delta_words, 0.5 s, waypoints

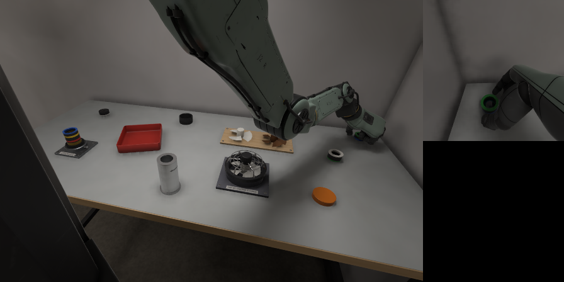R 596 429 718, 30 83 47, 84 0 -54, 37, tips 19 17 149, 20 93 150, 8 53 89, -13 48 79. Base. Camera 1312, 1 54 84, 100 -1 0

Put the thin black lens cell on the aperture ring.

R right 2 down 4 away 4 tipaway 0 close 11t500507500i500491500m500500500r500500500 B500500500
